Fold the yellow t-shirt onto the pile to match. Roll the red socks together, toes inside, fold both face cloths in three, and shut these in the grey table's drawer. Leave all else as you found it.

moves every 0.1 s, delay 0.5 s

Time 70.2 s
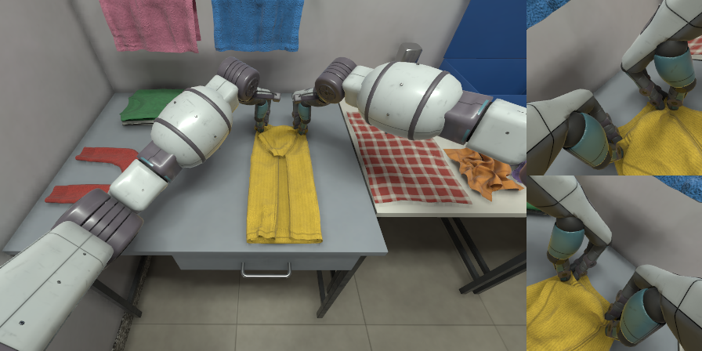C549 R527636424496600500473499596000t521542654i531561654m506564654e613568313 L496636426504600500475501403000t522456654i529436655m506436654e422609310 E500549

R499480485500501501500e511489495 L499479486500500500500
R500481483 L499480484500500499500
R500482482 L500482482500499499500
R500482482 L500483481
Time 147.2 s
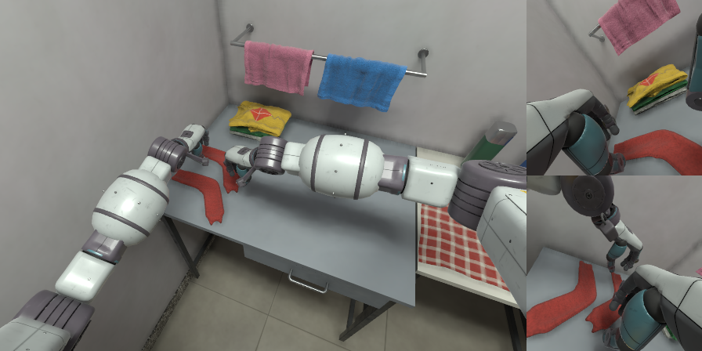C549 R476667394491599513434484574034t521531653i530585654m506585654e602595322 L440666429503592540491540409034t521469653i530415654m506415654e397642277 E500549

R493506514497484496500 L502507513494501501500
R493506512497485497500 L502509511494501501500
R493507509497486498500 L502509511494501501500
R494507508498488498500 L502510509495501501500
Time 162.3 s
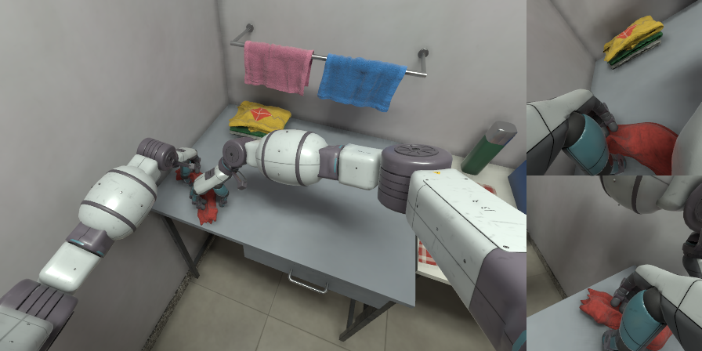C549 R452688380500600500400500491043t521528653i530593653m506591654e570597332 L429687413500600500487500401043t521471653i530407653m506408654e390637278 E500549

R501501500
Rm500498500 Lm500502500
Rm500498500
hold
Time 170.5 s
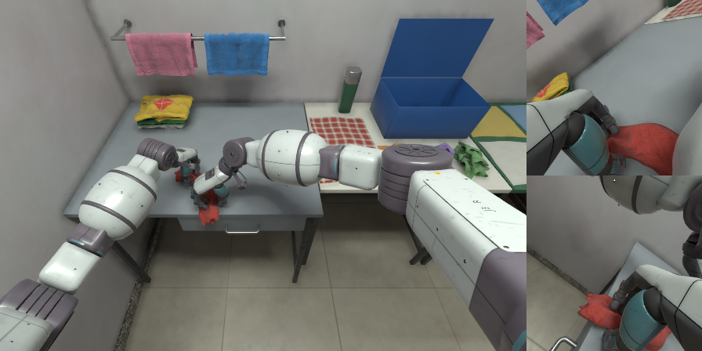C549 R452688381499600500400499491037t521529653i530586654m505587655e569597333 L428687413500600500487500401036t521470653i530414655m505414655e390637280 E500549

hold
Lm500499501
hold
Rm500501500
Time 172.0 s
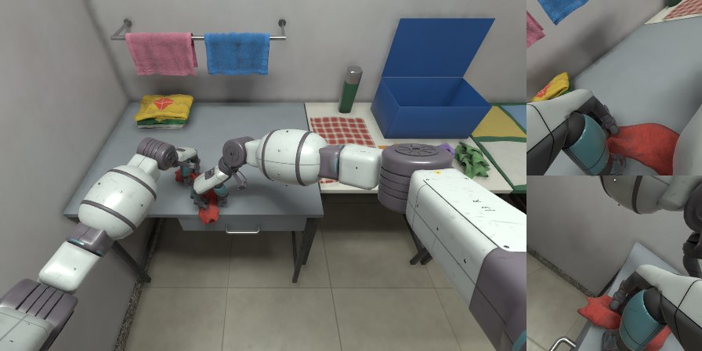C549 R452688380500600500400500491037t521529653i530586654m506586655e570597332 L429687413500600500487500401036t521470653i530414655m506413655e390637279 E500549

R501497500500501500500t500496500i500504500m500505500 L500498500t500497500i500505500m500504500
R501492500500502500500t500493500i500507500m500509500 L499495500500501500500t500495500i500506500m500505500
R502488500500503500500m501509500 L499493500i500506500m500506500
R502487500500503500500m501503500 L499492500500501500500t500496500i500507500m500506500
R502487499500503500500 L500492500500501500500t500496500i500506500m500506500
R502487499500503500500m500498500 L499491500500502500500i500507500m500506500
R502487498500503500500 L499491500t500496500i500506500m500506500
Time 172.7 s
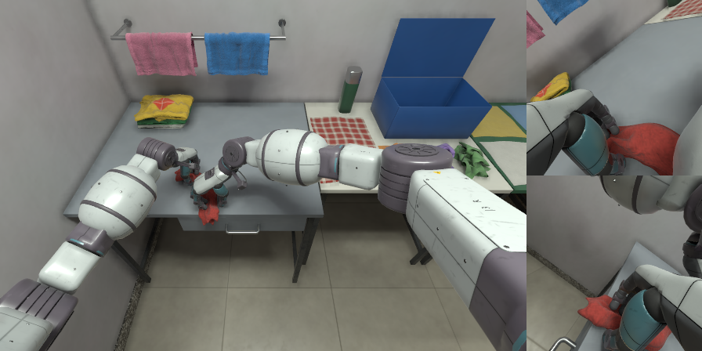C549 R452687380500600500400500492038t521529653i530587654m505588655e570597332 L429687413500600500487500401035t521470653i530415655m506414655e390637279 E500549

R502488498499503500500 L498492500500502500500t500496500m500506500
R502489497499503500500e507490503 L499491500500502500500t500496500
R502491498500504500500 L499490500500502500500t500496500
R503494496501506501500 L499490500500502500500t500496500
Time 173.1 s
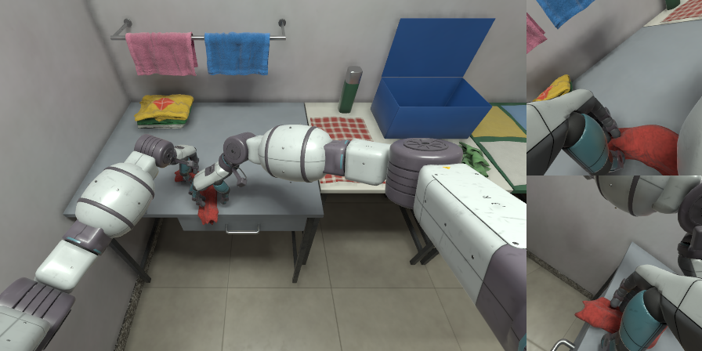C549 R453682380500600500400500496051t521523653i530593654m506595655e573594333 L428684413500600500486500401021t522464653i530424655m506422655e389636279 E500549

R503496495501509503500 L498491500500502500500t500495500
R504498493502511504500 L497493500500503500500t500497499i500503499m500502499
R504498491503512505500 L497494500500504500500t499498500i500500499m500501500
R505499488504513506500 L497496500499506500500
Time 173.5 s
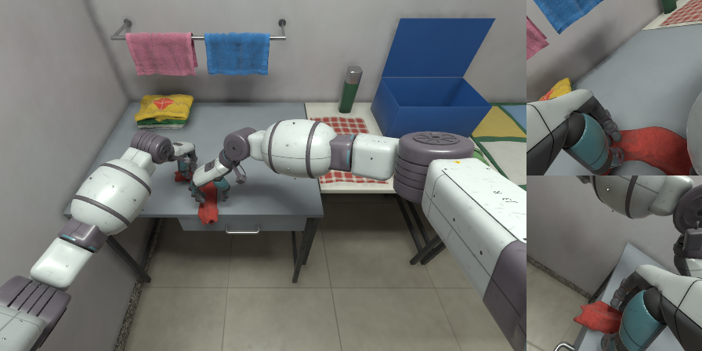C549 R454677379500600500400500500051t521522653i530593654m506594655e576590333 L428680413500600500483500401010t522460653i530429655m506429655e387634279 E500549

R505499485504513507500 L497496499499507499500m500499500
R505499482503514507500 L497496499500508499500
R505499480503515507500 L496497499500509500500
R505499478504516507500 L495496499500509500500
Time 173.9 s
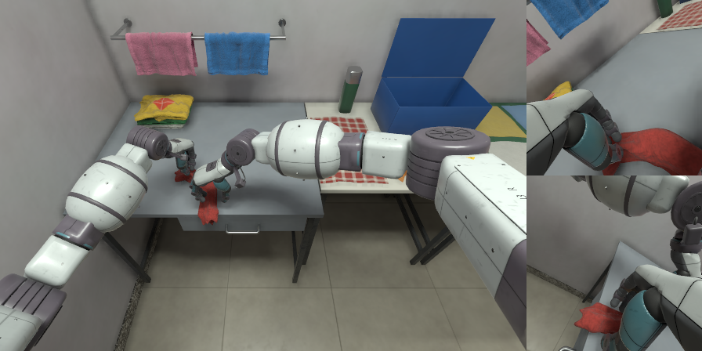C549 R455675377497600502401497512051t521522653i530593654m506594655e582588333 L427676413500600500480500402005t522455653i530430655m506430655e386633280 E500549

R506500477504516507500e521547462 L494496500500509500500
R506500477504517507500 L495497499500510500500
R505500478505517507500 L495497500500510500500
R505501478505517507500 L493497499499510500500
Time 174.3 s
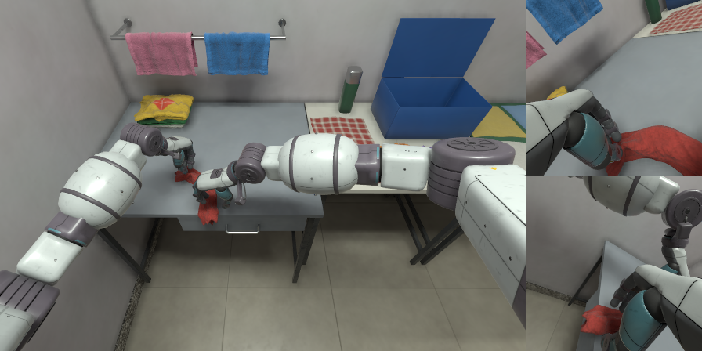C549 R457674372489599508405487529051t521522653i530593654m506594655e592592328 L426674412500600500471500404004t521454653i530430654m506430654e383631280 E500549

R504501480505517507500 L493497499499510500500
R503501483505518507500 L493497499500510499500
R502502486505518507500 L493498499500510499500
R502503490507517507500 L492498499500510500500
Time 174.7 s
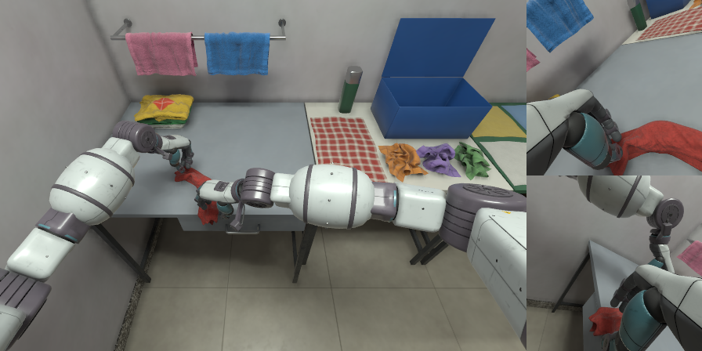C549 R459673364482597515416477549051t521522653i530593654m506594655e601610313 L424673412500600500458500409004t521454653i530430654m506430654e380628281 E500549

R500503494509515507500e487536453 L491497500499510500500
R499506495512512507500e485533453 L491499499499510500500
R498507496515510507500e484531451 L491497500500510500500
R497511495516509506500e481531449 L492499499500509500500
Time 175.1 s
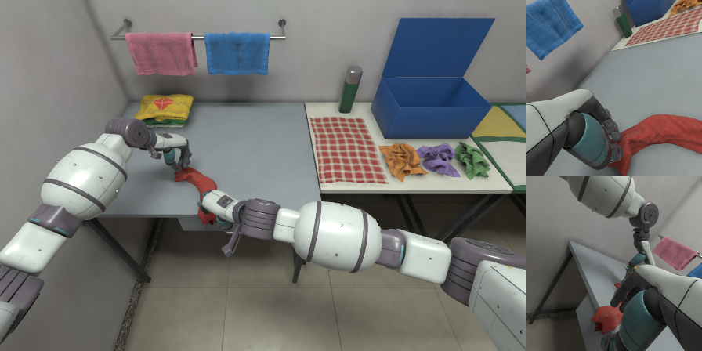C549 R460673357477594526433466565051t521522653i530593654m506594655e602629294 L422672412500600500446500416004t521454653i530430654m506430654e378625283 E500549

R496512496516509505500e477529449 L492499499500509500500
R496513497516508505500e475526451 L492499498499509500500
R495515497515507505500e474522455 L492498499499508500500
R494516496514507505500e473518461 L492499499500508500500
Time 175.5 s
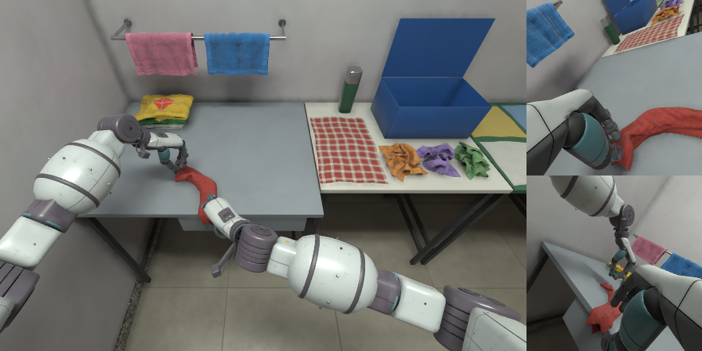C549 R461673355474588541452452573051t521522653i530593654m506594655e598643276 L418671412500600500435500424004t521454653i530430654m506430654e376622285 E500549

R494516496513507505500e474514469 L492500499500507500500
R494515497512507504500e477510479 L493499499500507500500
R495516497512506504500 L493500499499506500500
R495514498511506504500 L494500500499506500500
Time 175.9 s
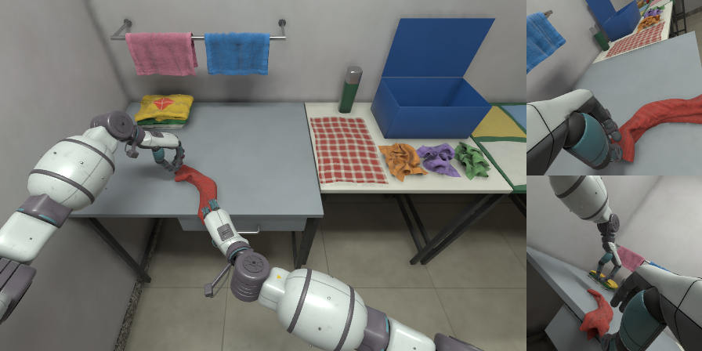C549 R460676354473575561465433566051t521522653i530593654m506594655e590654257 L415670411500600500425500434004t521454653i530430654m506430654e375620286 E500549

R495514498510505504500 L493500500500506500500
R495512499509505503500 L495500499500506500500
R496512499508504503500 L494500499500505500500
R496511499507504503500 L495500500499504500500
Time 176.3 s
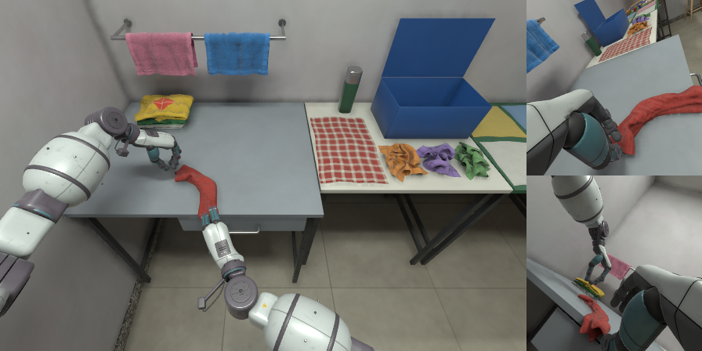C549 R458681354475561575476421556051t521522653i530593654m506594655e581660244 L412670411500600501419500441004t521454653i530430654m506430654e375618288 E500549

R496510499507504503500 L495500500499504500500
R496509499507504502500 L496500499500504500500
R497509499506504502500 L495500499500504500500
R496509499506503502500 L495500499500503500500
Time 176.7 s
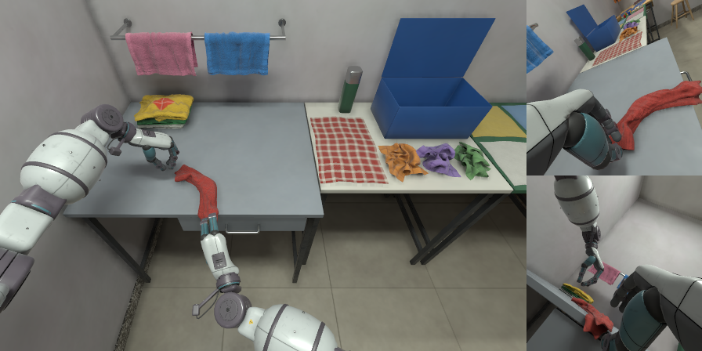C549 R457686353478548585485412545051t521522653i530593654m506594655e574662243 L409669410500600500414500449004t521454653i530430654m506430654e375617289 E500549

R497508499505503502500 L496500500500503500500
R498505500503502501500
L499500500
R501501500500500500500
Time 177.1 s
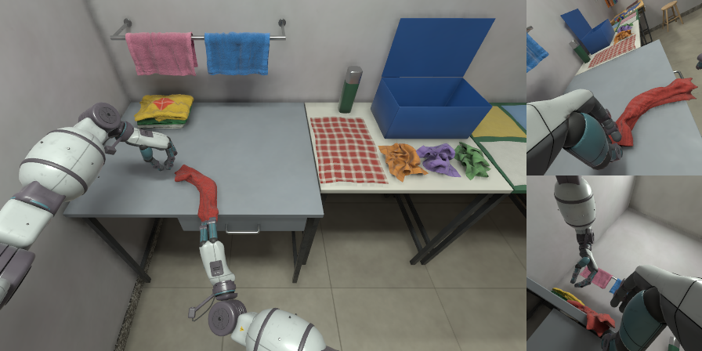C549 R455690353481538590491408537051t521522653i530593654m506594655e568662245 L407669410500600500411500454004t521454653i530430654m506430654e375616291 E500549

hold
hold
R499500503t500496500i500504500m500504500
R498500507t500493500i500507500m500507500
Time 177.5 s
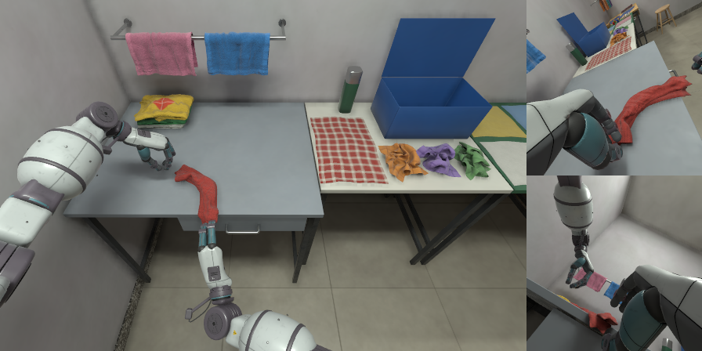C549 R454692352483531594494405531051t521522653i530593654m506594655e563663247 L406670410500600500410500457004t521454653i530430654m506430654e375615292 E500549

R498499511500501500500t500493500i500507500m500507500
R498500514
R497500517500501500500
R497501519500501500500
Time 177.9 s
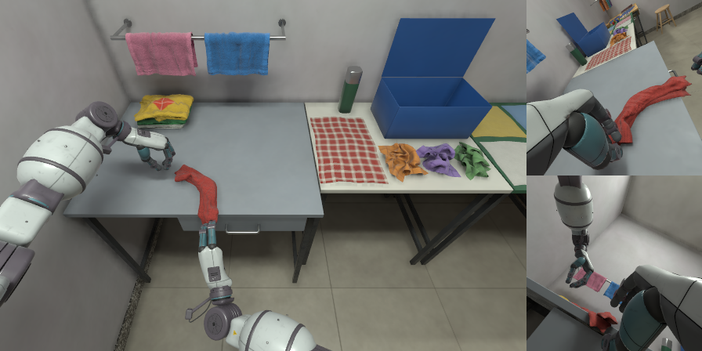C549 R454693353483531594495405531051t521522653i530593654m506594655e563663247 L406669410500600500410500457004t521454653i530430654m506430654e375615292 E500549

R497501520500501500500
R498501520500501500500
R497499518500501500500
R497500514
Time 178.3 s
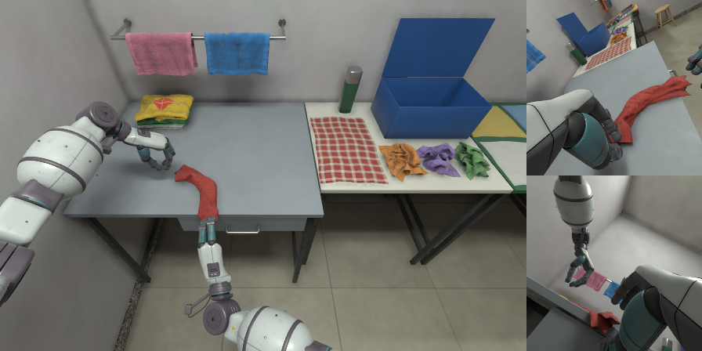C549 R454693356484531594495405531064t521516653i530600654m506601655e561662249 L406669410500600500410500457004t521454653i530430654m506430654e375615292 E500549

R498500512500501500500
R499500509
R499500505
hold
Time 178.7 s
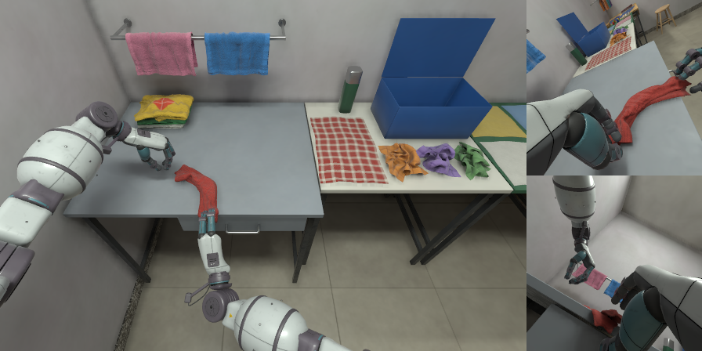C549 R452693364485531594495405530065t521515653i530601654m506601655e557661254 L406669410500600500410500457004t521454653i530430654m506430654e375615292 E500549

hold
hold
hold
hold
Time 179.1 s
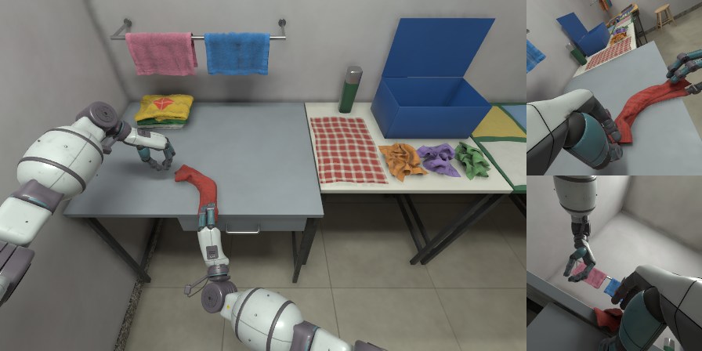C549 R452693369486530594496405530065t521515653i530601654m506601655e554661257 L406669410500600500410500457004t521454653i530430654m506430654e375615292 E500549

R500501499
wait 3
R499499500t500503500i500498500m500498500
R499499499t500507500i500495500m500495500
R500499498t500506500m500495500
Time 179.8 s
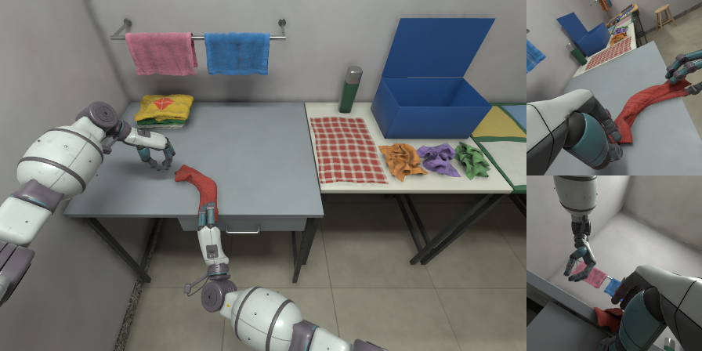C549 R451693370486531594496405530065t521515653i530601654m506601655e554661258 L406669410500600500410500457004t521454653i530430654m506430654e375615292 E500549

R501499498t500505500i500495500m500495500
Rt500503500i500495500m500495500
R500498499t500503500i500495500m500495500
R499499498t500503500i500495500m500495500
R499499498t500503500i500495500m500495500
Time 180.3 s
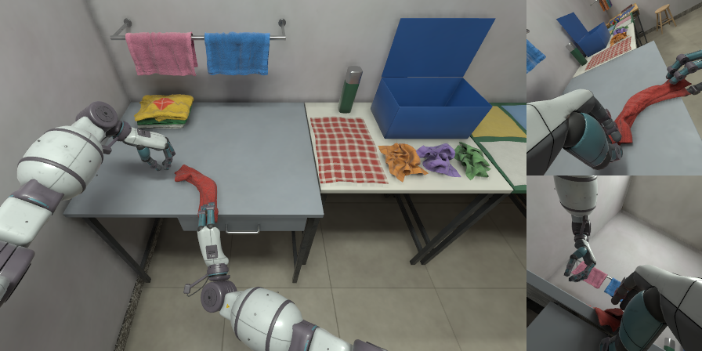C549 R451693369486531594496405530061t521518653i530599654m506599655e554661257 L406669410500600500410500457004t521454653i530430654m506430654e375615292 E500549

Rt500503500i500496500m500495500
R500498499t500504500i500496500m500495500
R500498498t500504500i500496500m500495500
Rt500504500i500496500m500495500
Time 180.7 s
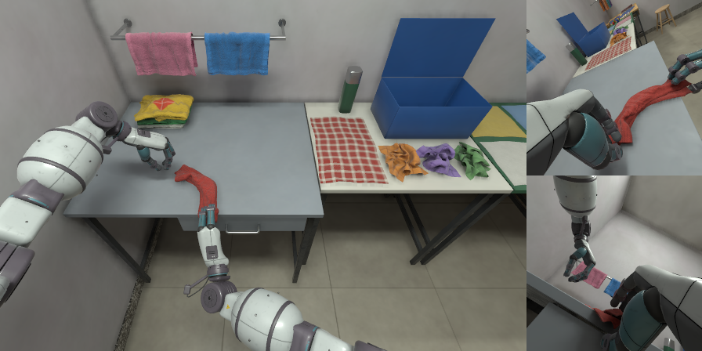C549 R451692369486531594496405530049t521523653i530592654m506593655e554661257 L406669410500600500410500457004t521454653i530430654m506430654e375615292 E500549

R500499499t500504500i500496500m500495500
R500499499t500504500i500496500m500495500
R500499498t500504500i500496500m500495500
R500499498t500504500i500495500m500494500
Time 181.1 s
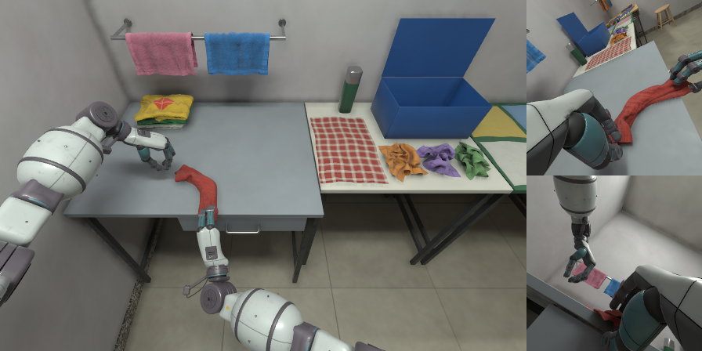C549 R451692368486531594496405530040t521526653i530587654m506587655e554661257 L406669410500600500410500457004t521454653i530430654m506430654e375615292 E500549

Rt500504500i500495500m500494500
Rt500504500i500495500m500494500
Rt500505500i500495500m500494500
Rt500505500i500495500m500494500
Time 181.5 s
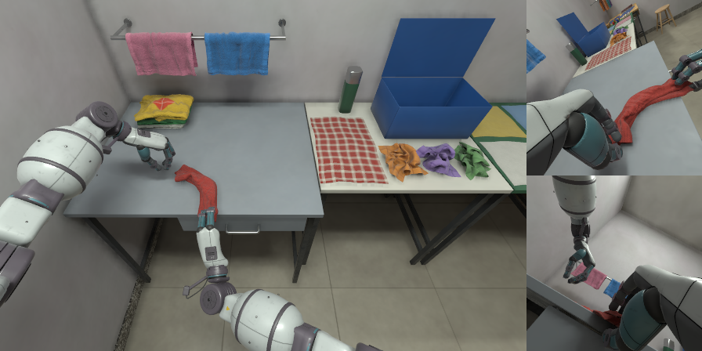C549 R451691367486531594496405530029t522531653i530582654m506580655e555661256 L406669410500600500410500457004t521454653i530430654m506430654e375615292 E500549

Rt499505500i500495500m500494500
Rt499505500i500495500m500494499
Rt500505500i500495500m500494499
Rt500505500i500495500m500494500
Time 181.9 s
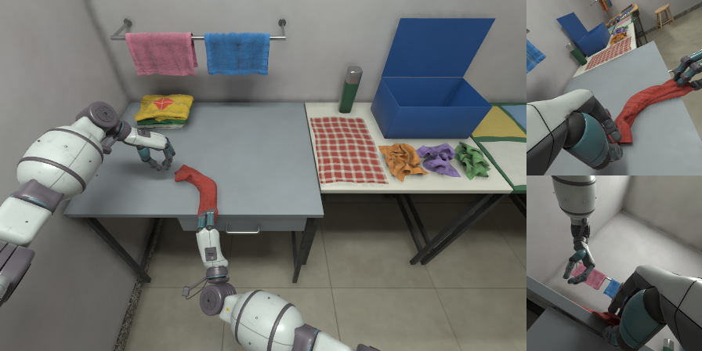C549 R451691367486531594496405530019t522535653i530576655m506573655e555661256 L406669410500600500410500457004t521454653i530430654m506430654e375615292 E500549

Rt500505500i500494500
Rt500506500i500494500
Rt500507500i500494499
Rt500505499i500496499
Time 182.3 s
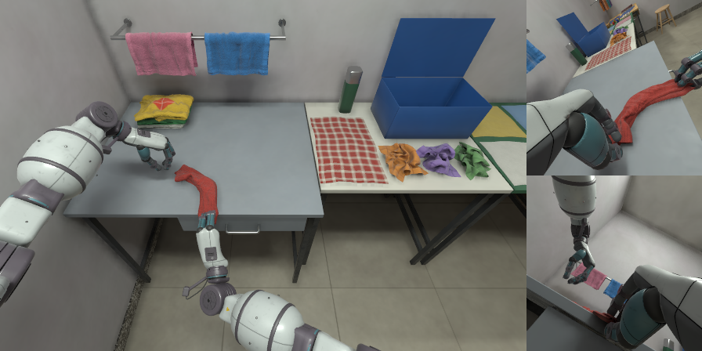C549 R451691367486531594496405530007t521541653i530571655m506566655e555661256 L406669410500600500410500457004t521454653i530430654m506430654e375615292 E500549

Rt501510497i500493498m500496498
Rt501516495i500489496m500494497
R500497501496500499500t502520494i499487495m501493496
R500490503490501499500i499487495
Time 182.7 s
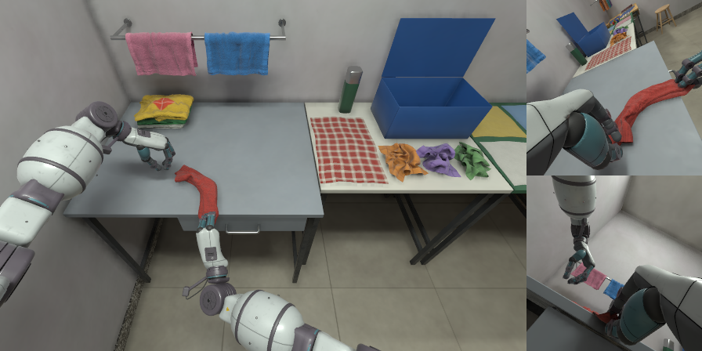C549 R451691367486531594496405530000t521544654i530566656m506563656e555661256 L406669410500600500410500457004t521454653i530430654m506430654e375615292 E500549

R500486504485501498500
R500488503483500498500
R500493503482499498500
R499494503482500498500
